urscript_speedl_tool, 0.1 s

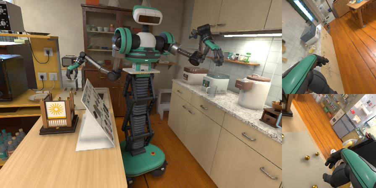R -582 341 1362, -7 100 6, -77 -1 -63, 20, tips 15 29 125, 23 64 126, 6 64 125, -10 40 66, -21 39 59. L 430 98 985, 0 100 0, -47 0 88, 96, tips 15 12 123, 21 -106 124, 4 -106 125, -13 -107 122, -28 -104 102. Base. Camera 1367, 2 32 95, 100 -6 0

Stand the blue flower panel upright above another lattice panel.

speedl(in_tool([-0.228, -0.085, 0.043, 0.05, 0.08, 0.46]), a=5) # right
rq_move(201) # right
set_thumb([0.000, 0.000, 0.000]) # right
set_index([0.000, 0.000, 0.000]) # right
set_middle([0.000, 0.000, 0.000]) # right
set_ring([0.000, 0.000, 0.000]) # right
set_little([0.000, 0.000, 0.000]) # right
speedl(in_tool([0.000, 0.000, 0.000, 0.00, 0.00, 0.00]), a=5) # left
rq_move(0) # left
set_thumb([0.000, 0.000, 0.000]) # left
set_index([0.000, 0.000, 0.000]) # left
set_middle([0.000, 0.000, 0.000]) # left
set_ring([0.000, 0.000, 0.000]) # left
set_little([0.000, 0.000, 0.000]) # left
set_base([0.000, 0.000, 0.00])
